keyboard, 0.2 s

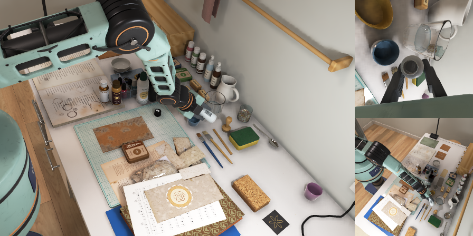R 208 824 865, 67 68 31, 50 -72 48, 34. Camera 883, 8 70 71, 99 -12 0

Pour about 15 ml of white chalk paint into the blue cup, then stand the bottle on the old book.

> d2 f1 k2 l8 x10
